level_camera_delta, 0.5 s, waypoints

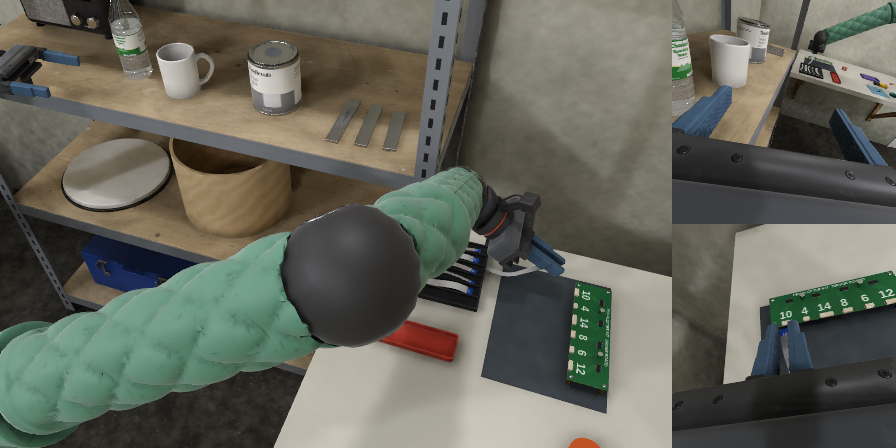R 362 752 636, 81 52 -28, -33 0 -94, 10. L -568 645 1053, 98 7 -18, -18 -1 -98, 110. Camera 831, 0 72 70, 100 1 0

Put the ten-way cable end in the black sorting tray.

R416430505501492503497 L500500500
